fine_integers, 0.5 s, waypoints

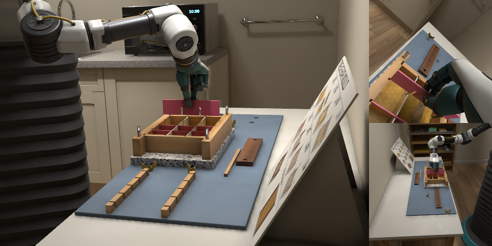R 418 -396 127, 6 5 -100, 44 89 7, 0, tips 15 40 124, 23 54 125, 6 53 125, -10 43 56, -22 42 51. Base. Camera 104 -1627 387, 23 94 -24, 97 -25 -4
41801,-39632,12743,7030,30146,1019,0,1508,4013,12402,2345,5388,12493,587,5290,12523,-988,4283,5602,-2205,4178,5101,0,0,0

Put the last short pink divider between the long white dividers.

42006,-39038,11793,7033,30129,1071,0,1527,5220,11988,2208,4776,12269,544,4592,12163,-998,4263,5609,-2173,4180,5104,4,7,2
